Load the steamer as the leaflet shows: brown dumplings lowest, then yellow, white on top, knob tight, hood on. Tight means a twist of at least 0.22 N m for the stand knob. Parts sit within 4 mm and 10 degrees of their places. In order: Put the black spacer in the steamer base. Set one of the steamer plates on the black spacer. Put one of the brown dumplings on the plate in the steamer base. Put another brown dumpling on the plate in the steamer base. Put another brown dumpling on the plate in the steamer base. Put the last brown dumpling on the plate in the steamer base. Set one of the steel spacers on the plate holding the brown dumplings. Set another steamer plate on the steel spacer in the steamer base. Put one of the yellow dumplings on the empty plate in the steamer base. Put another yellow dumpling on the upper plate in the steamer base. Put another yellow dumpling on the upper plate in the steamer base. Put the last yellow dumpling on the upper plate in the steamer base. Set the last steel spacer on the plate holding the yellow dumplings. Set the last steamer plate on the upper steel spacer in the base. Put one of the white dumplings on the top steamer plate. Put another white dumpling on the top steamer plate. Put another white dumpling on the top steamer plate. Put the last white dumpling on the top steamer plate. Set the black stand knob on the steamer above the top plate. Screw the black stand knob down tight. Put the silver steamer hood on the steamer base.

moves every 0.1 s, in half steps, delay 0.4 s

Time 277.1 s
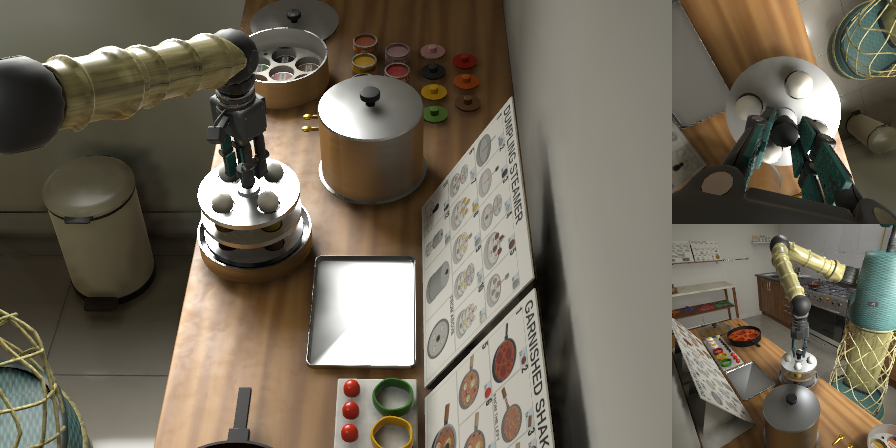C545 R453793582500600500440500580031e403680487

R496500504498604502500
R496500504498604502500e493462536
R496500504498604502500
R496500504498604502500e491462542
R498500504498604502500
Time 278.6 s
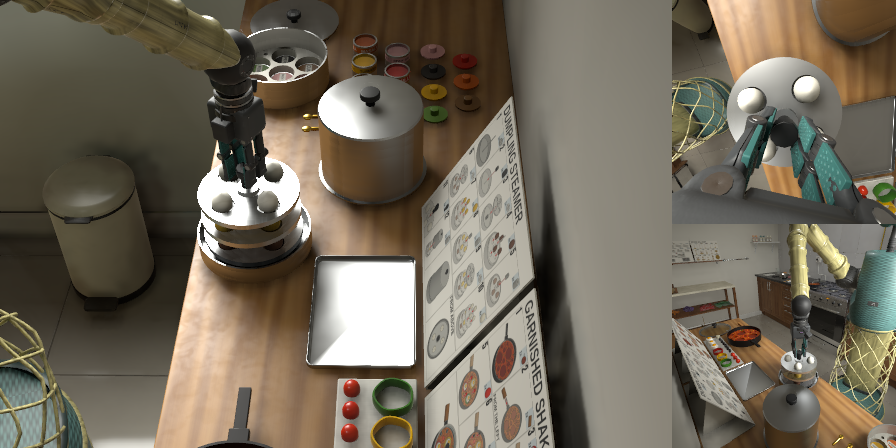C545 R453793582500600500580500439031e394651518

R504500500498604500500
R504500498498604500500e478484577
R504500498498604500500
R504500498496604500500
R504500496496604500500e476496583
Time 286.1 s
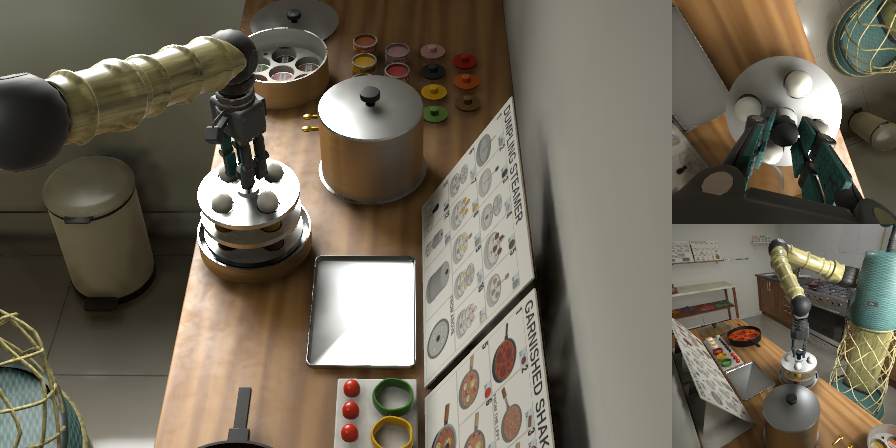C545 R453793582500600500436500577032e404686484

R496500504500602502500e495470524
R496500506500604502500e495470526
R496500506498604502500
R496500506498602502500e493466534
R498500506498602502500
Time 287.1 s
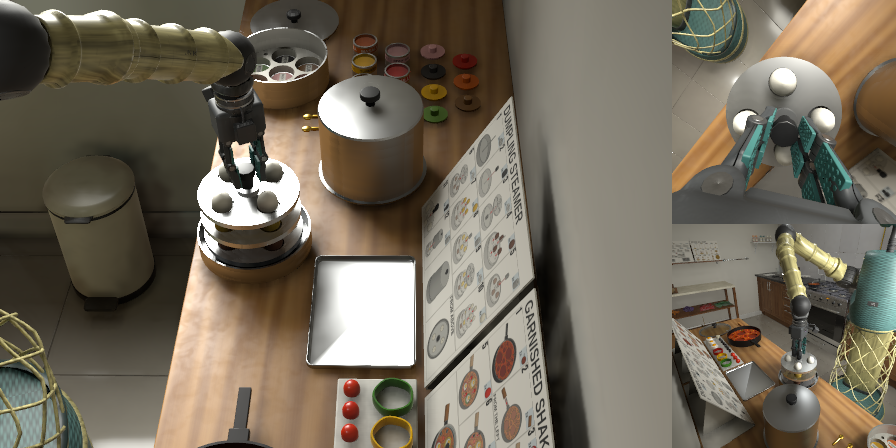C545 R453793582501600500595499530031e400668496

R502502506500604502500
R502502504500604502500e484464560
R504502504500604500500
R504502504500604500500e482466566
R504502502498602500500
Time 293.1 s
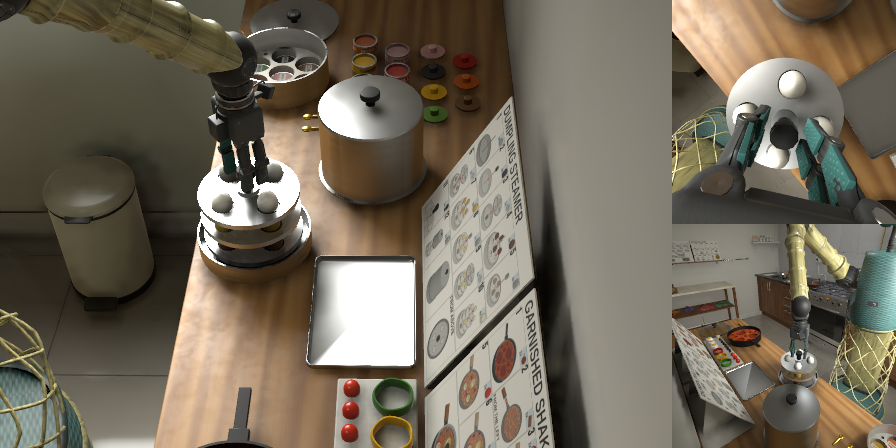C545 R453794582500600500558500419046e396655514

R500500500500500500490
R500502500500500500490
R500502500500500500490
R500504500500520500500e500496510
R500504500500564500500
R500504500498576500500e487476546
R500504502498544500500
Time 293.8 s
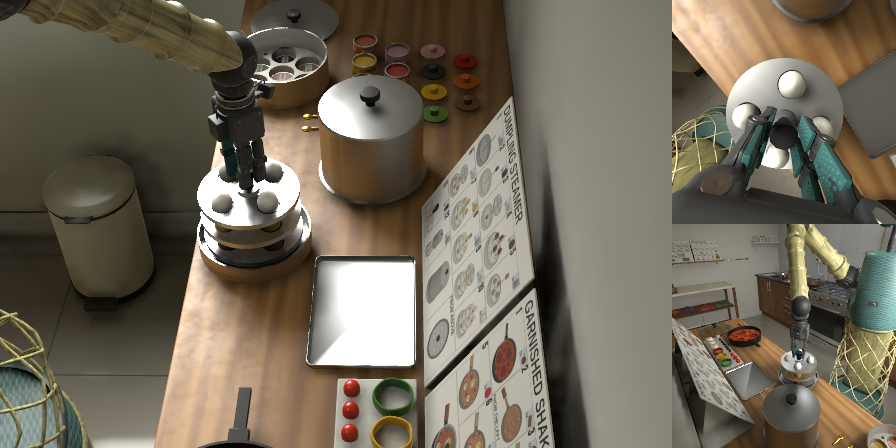C545 R453794582500600500558500419031e396655514

hold
R500504500
hold
R500504500500512500500
R500504500500530500500
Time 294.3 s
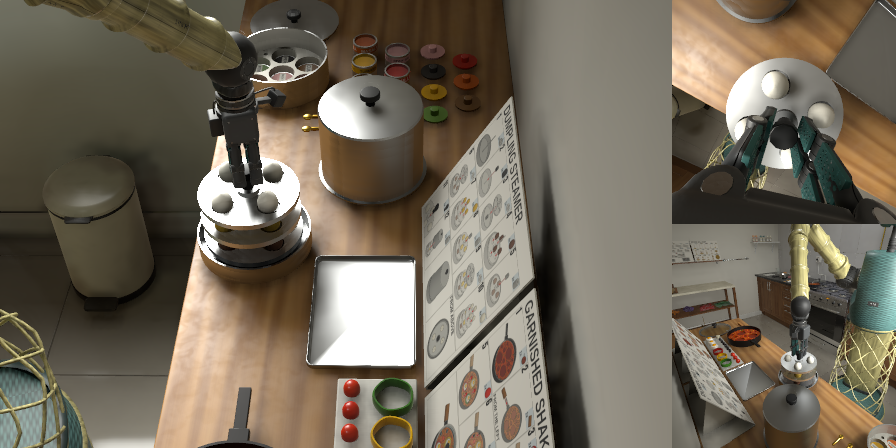C545 R453794582500600500522500403031e394651519

R500504500498534500500
R500504502498520500500
hold
hold
R500504500500504500515
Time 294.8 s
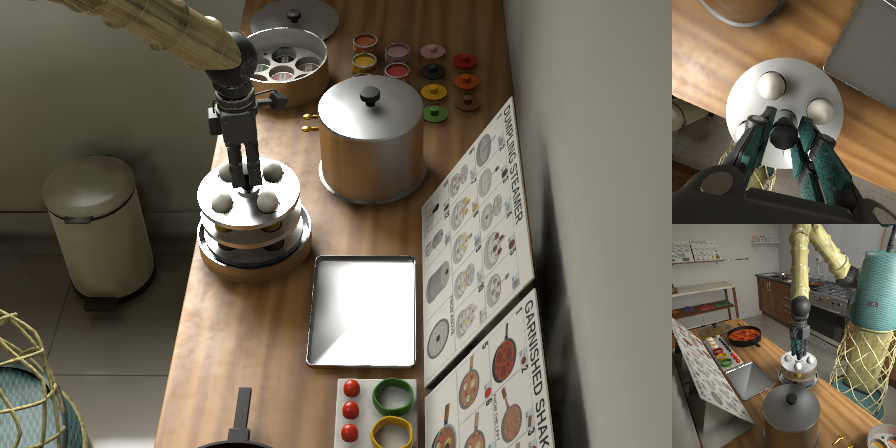C545 R453794582500600500510500400031e394650522

hold
hold
hold
R498488502
R500468502
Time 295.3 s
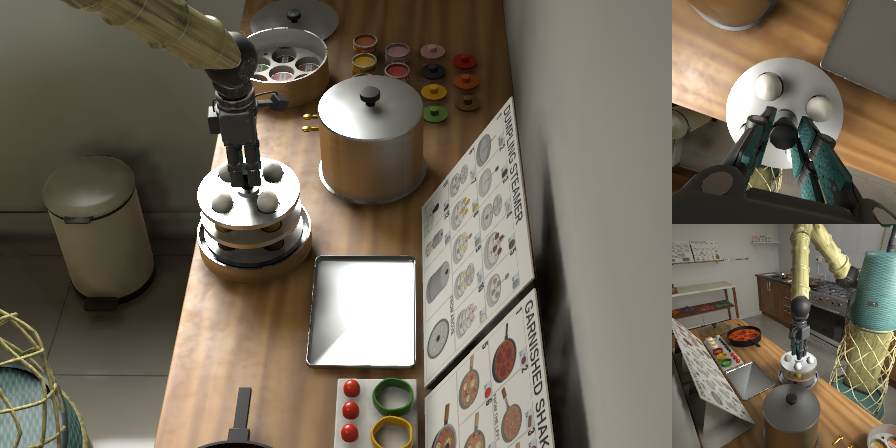C545 R453794582500600500505500400034e393649523

R506460508
R518466518
R535478531
R547488541e521522523
R553492545500502500500e525528527
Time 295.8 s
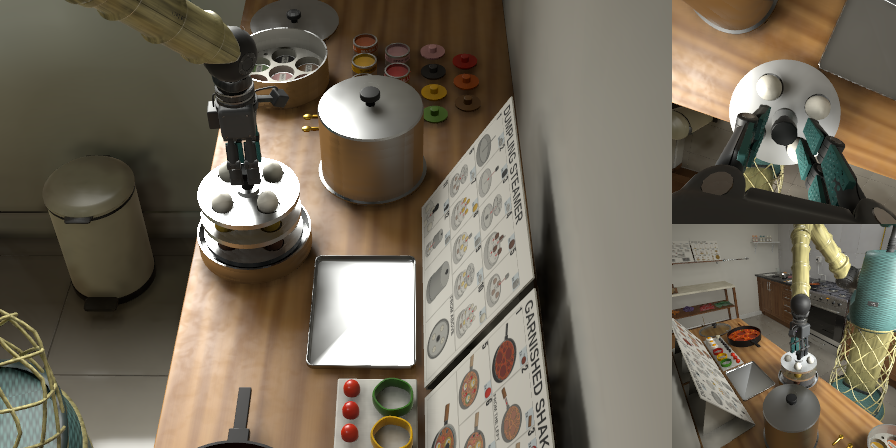C545 R453790583500600500504500400046e392648523

R553490547e525528531
R557488551e525532537
R568490560500502498500e529540547
R576494566e533548555
R580496568500502500500e534554559
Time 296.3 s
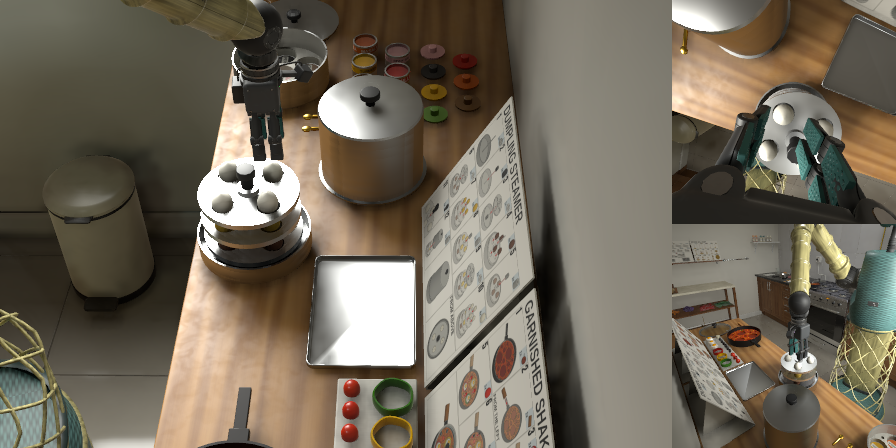C545 R465785592499600500503500400046e395651528

R580496568e534562561
R580494568500502498500e530566563
R578494568e528570565
R576496566
R566496558500502498500
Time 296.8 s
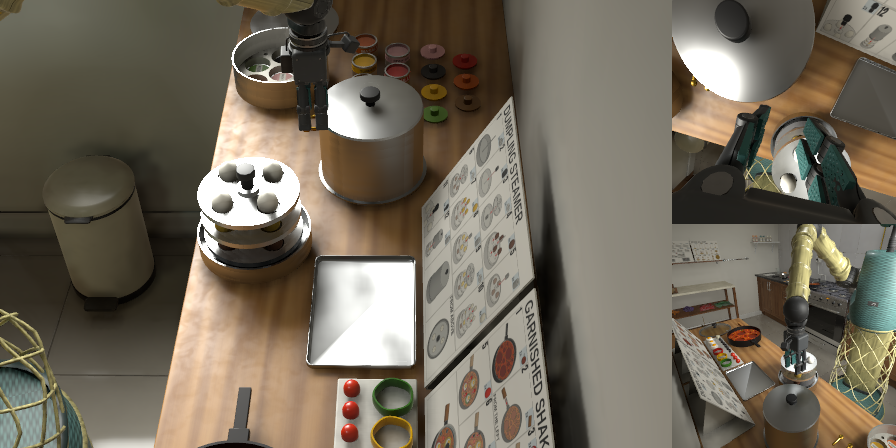C545 R484783610499600500501500400046e403663541

R551496545
R535496529
R516498512
hold
hold
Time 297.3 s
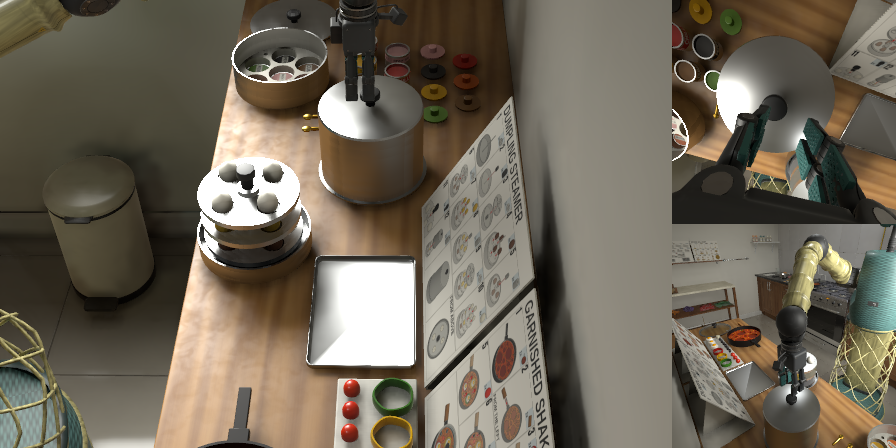C545 R504781627499600499500499400046e411683560

hold
hold
R500518504500500500512
R500536506
R500540504
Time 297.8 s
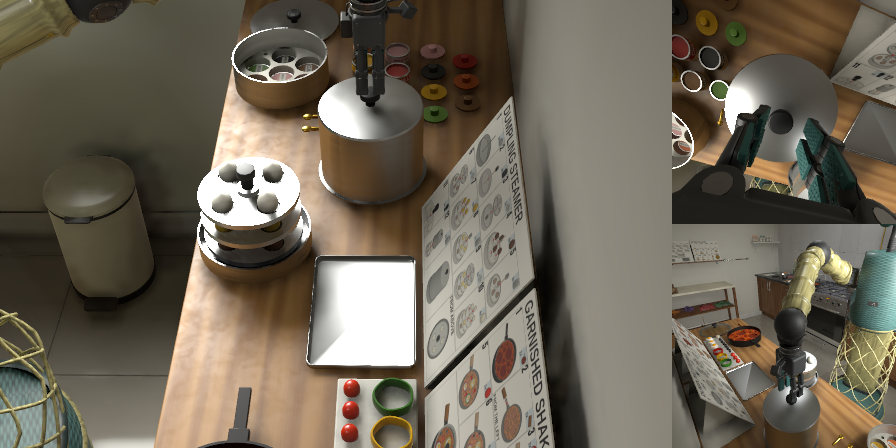C545 R507781629500600500500500400046e412689565

R500534500
R500528500
R498522500
R498514500
hold
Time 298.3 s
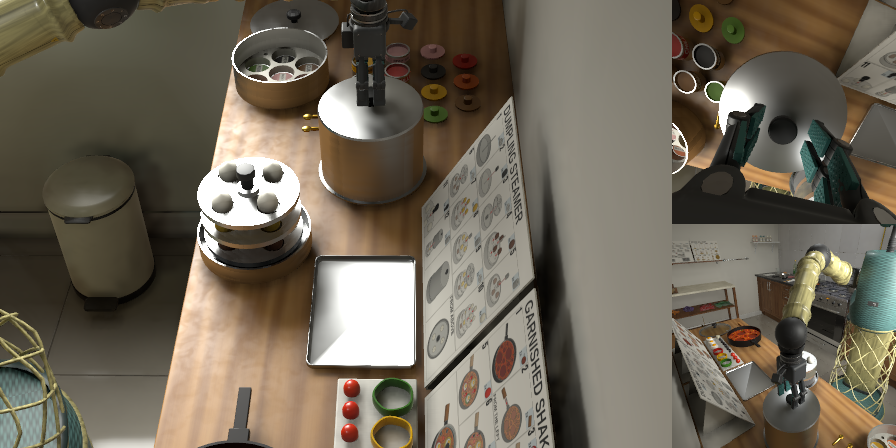C545 R507788630499600499500499400058e412693566

hold
hold
hold
hold
R500498502
hold
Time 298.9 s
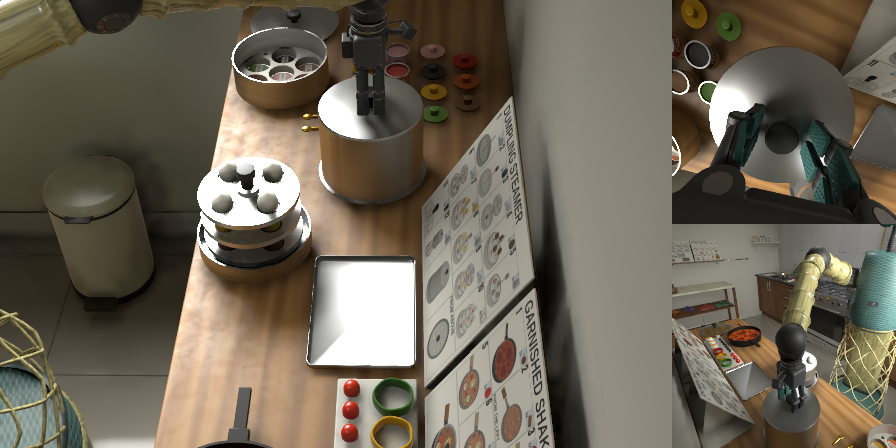C545 R507792630500600500500500400058e413695566

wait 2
R500500500500500500460
R500500500500500500460
R498500500500500500460
R498500500500500500460
R500500500500500500490
R500500500500500500490
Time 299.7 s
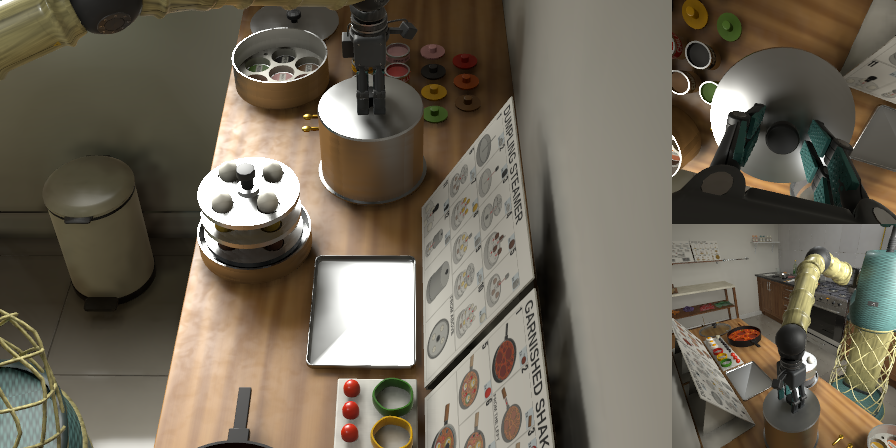C545 R507792630500600500500500400055e413695566

R500500500500500500490
hold
R500486500
R500464502
R500456502
R498470500
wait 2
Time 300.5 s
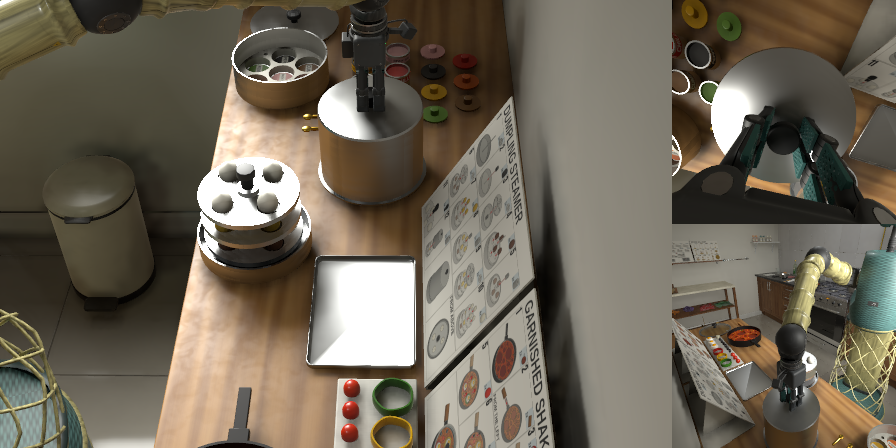C545 R507792630499600500500500400035e413695566

hold
R488474490e497476478
R475450481e489446464
R465428471502500498500
R459418467
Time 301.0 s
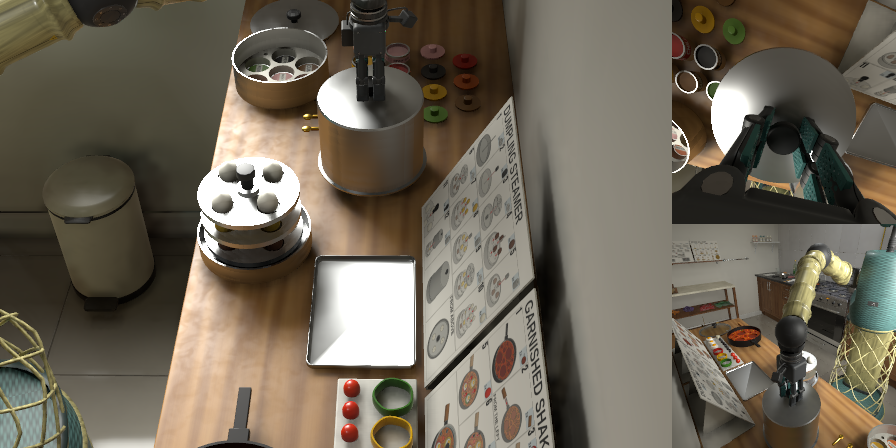C545 R507786630499600500500500400035e412692566

R455412463
R453412461
R451414457
R445418453e461426443
R441426449e458430435
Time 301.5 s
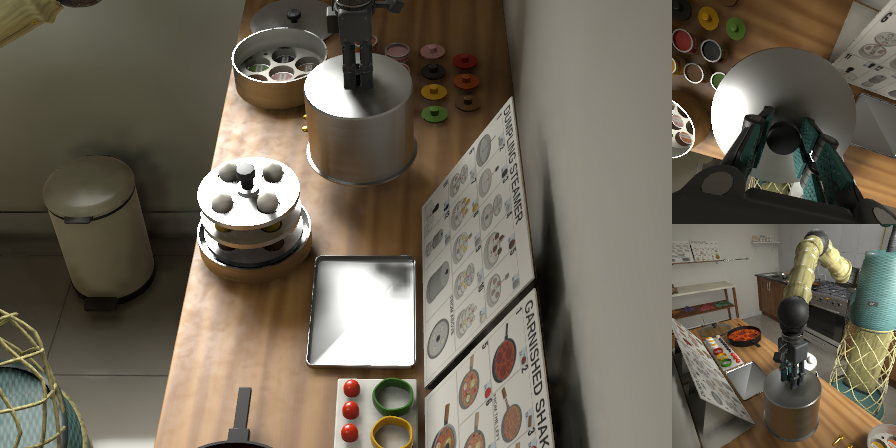C545 R501773624501600500500500400035e408676557

R435436446
R430448440
R426458436
R422468434
R422478432e448454427
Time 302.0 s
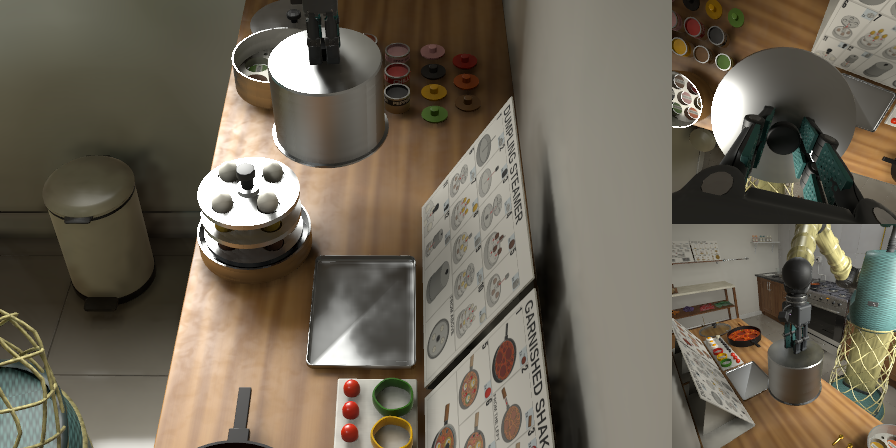C545 R487751612501600500500500400035e397654542

R424486436
R430492440
R443494451
R457496465
R478496483
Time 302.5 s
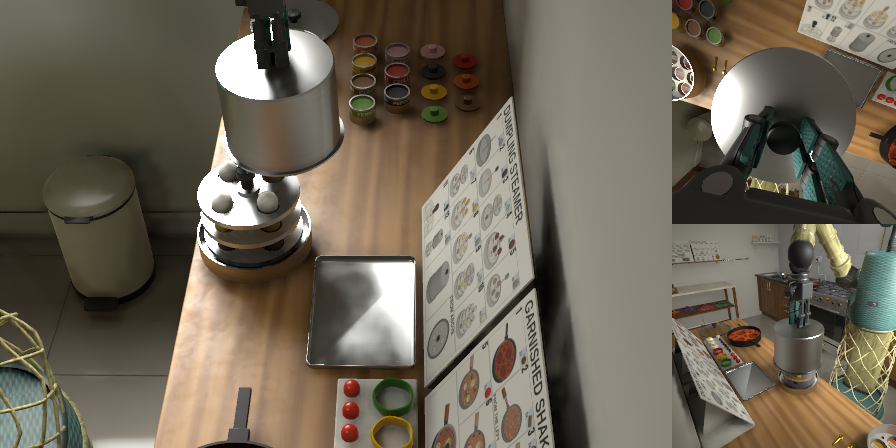C545 R467742595501600500500500400035e381637523

R494498494
R500498500500500502500
hold
R498500500
R498522498e512510500
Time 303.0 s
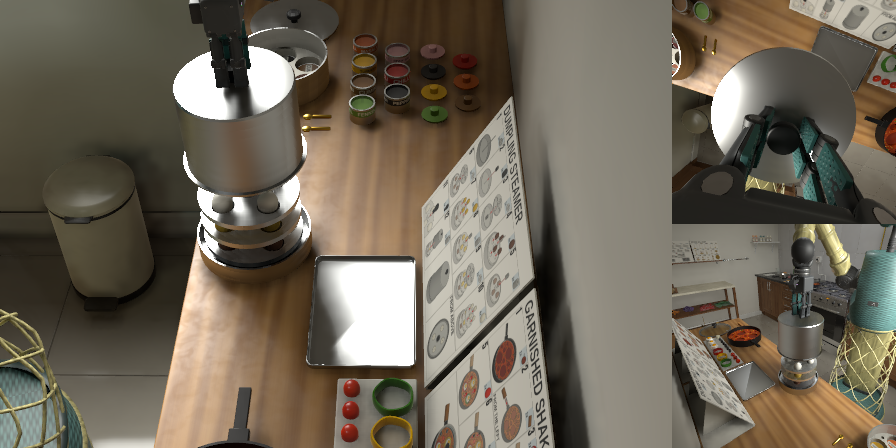C545 R453741583501600500500500400035e371630511

R500548498e522516503
R500568500e528520509
R500578500e532524515
R498580500e534526517
R496580502e534528519
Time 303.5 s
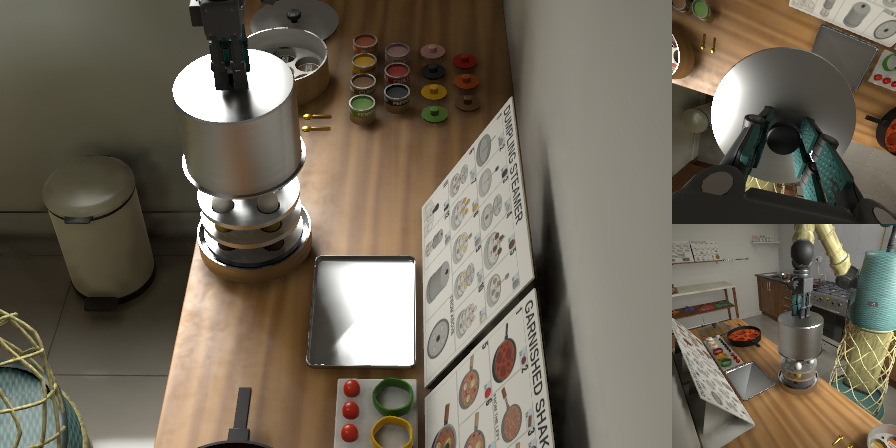C545 R453743582500600500500500400035e372631511

R496580500e534530519
R498576500e532530519
R500560500500502500500e526524517
R498542500e520518513
R496518500
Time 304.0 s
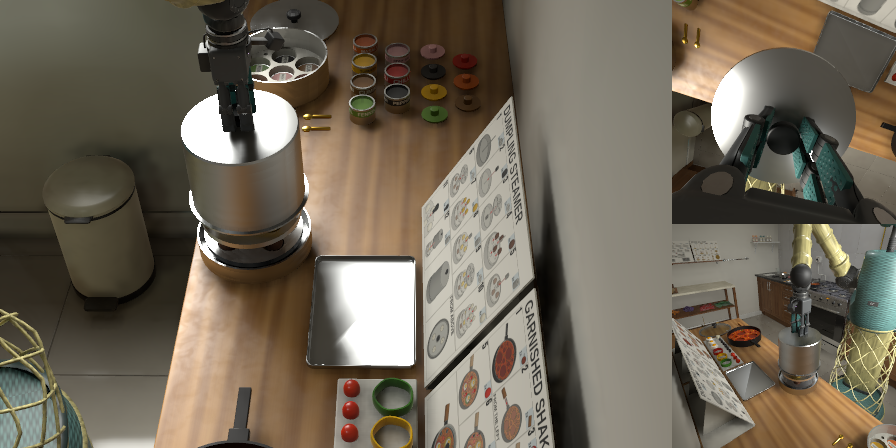C545 R454765582500600500500500400035e381638515

hold
R498496500
hold
hold
R502504502
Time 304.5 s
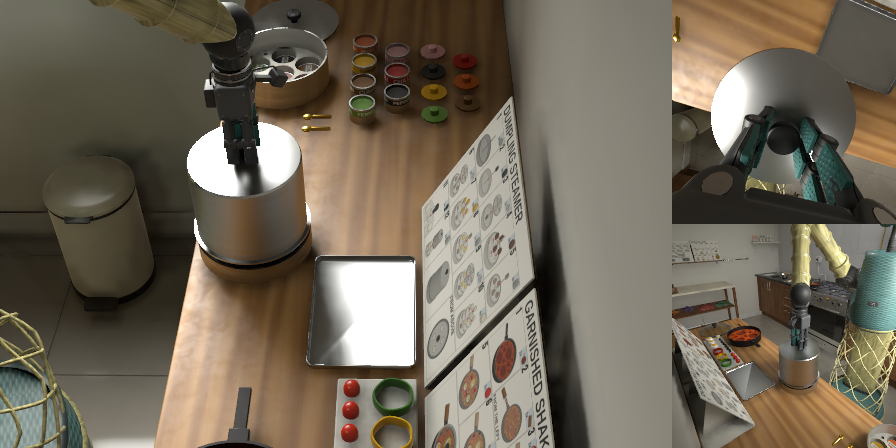C545 R454781582500600500499500400035e388644519

R504510502
R502514500
R500514500
hold
hold
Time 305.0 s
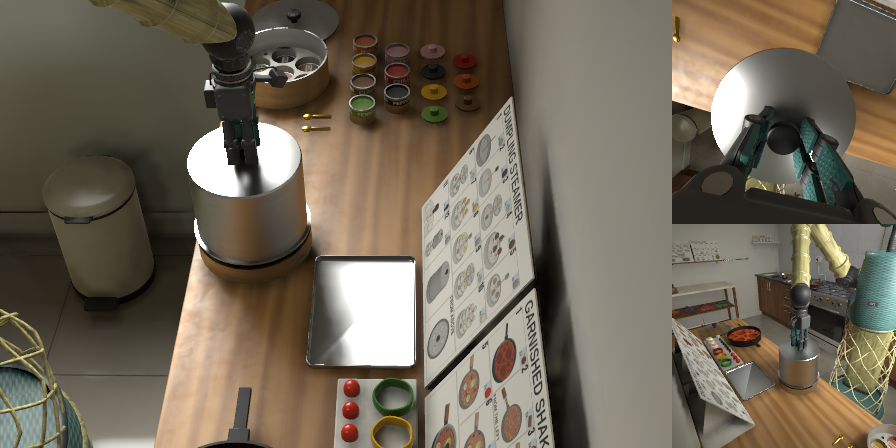C545 R454781582500600500499500400035e388644519

R504510504
hold
R502508504
R502492504
R502478504
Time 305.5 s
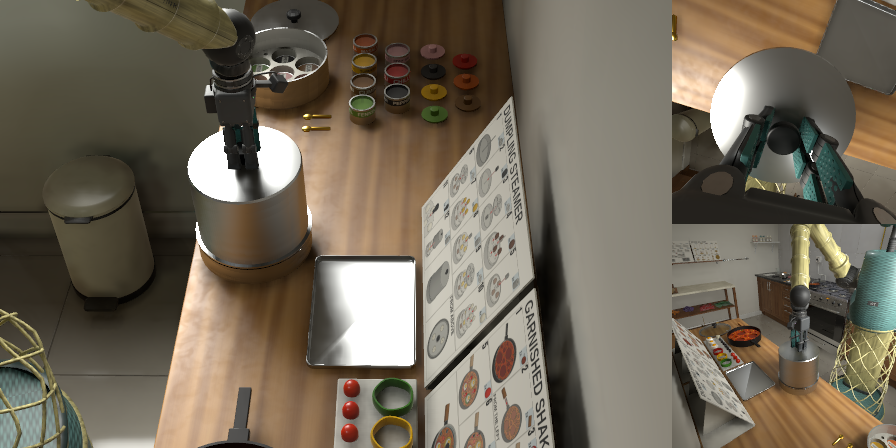C545 R454783582500600501499501400035e389645519

R500478504
R498486500
hold
hold
hold
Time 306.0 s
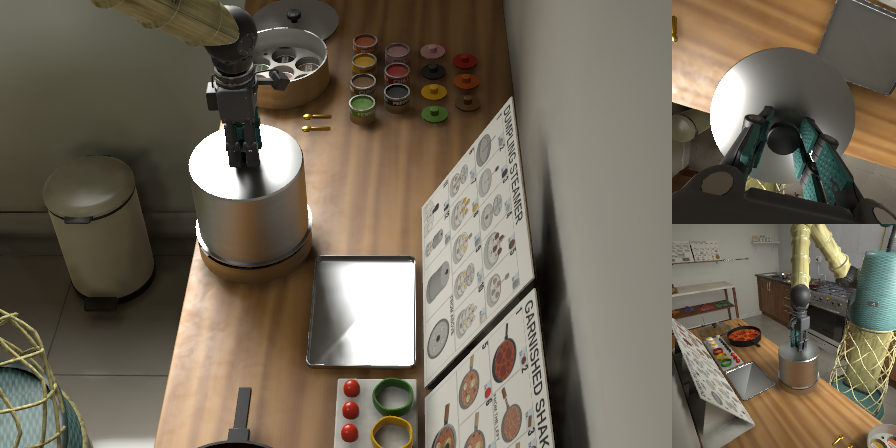C545 R454781583500600500499500400035e388644520

hold
hold
R498496502
hold
R498496500
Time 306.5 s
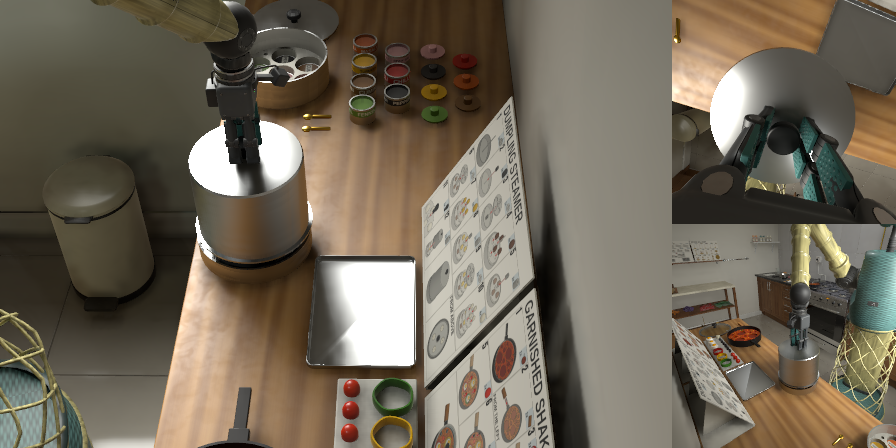C545 R454780582500600500499500400035e388643519

hold
hold
R498502498
R498508496
R498510496
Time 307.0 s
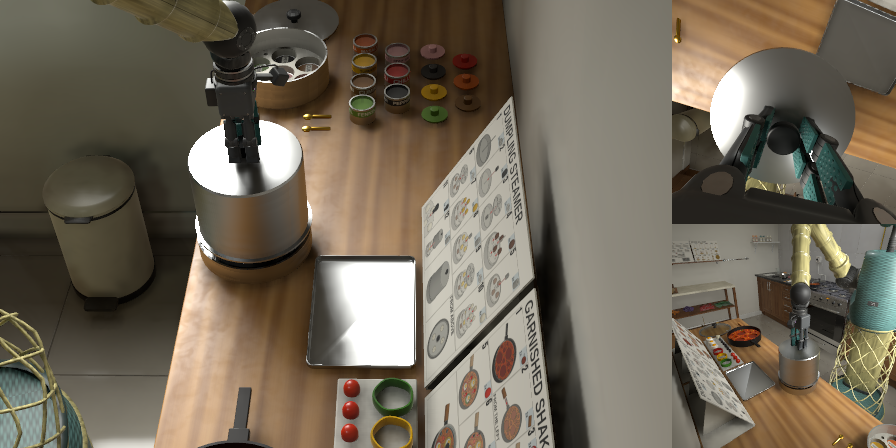C545 R454780582500600500499500400035e387643519

R498510498
R498510500
R498510502e508510498
hold
R500502500
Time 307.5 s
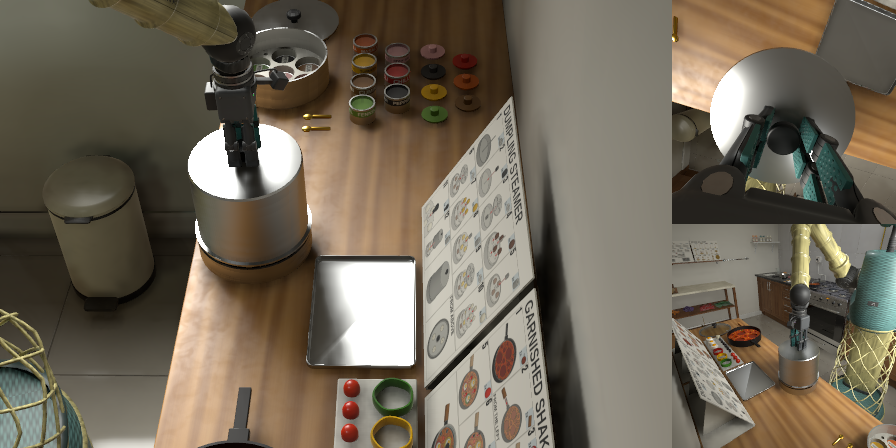C545 R454782582500600500499500400035e388644519

hold
hold
R500502500502500500523
hold
hold
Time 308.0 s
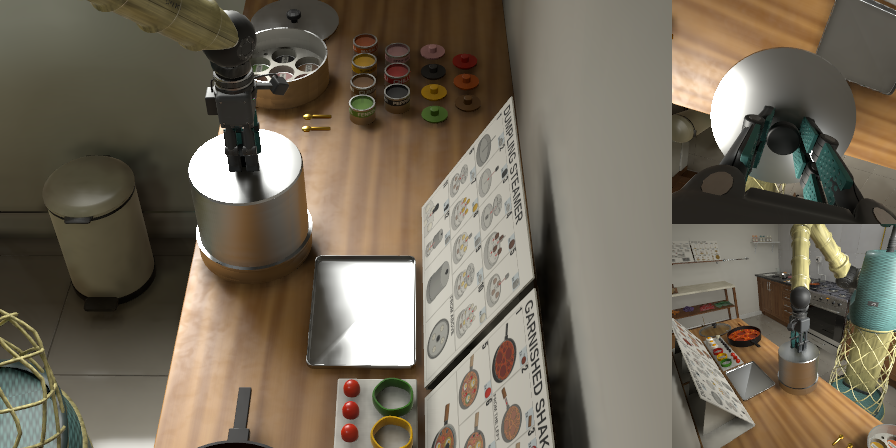C545 R454784582500600500499500400035e389645520

hold
R498494500
R498474502
R500450502
R500432500
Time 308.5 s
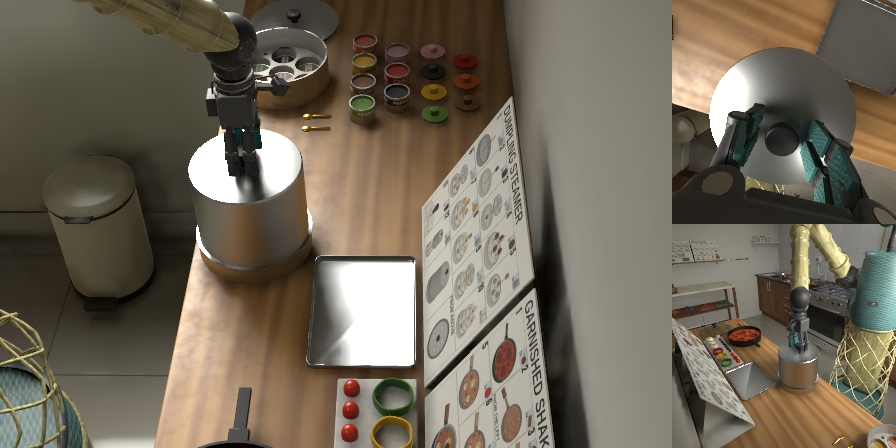C545 R454784582500600500499500400059e389646519

R498424500
R498430500e473478481
R500446502
R502472500
hold
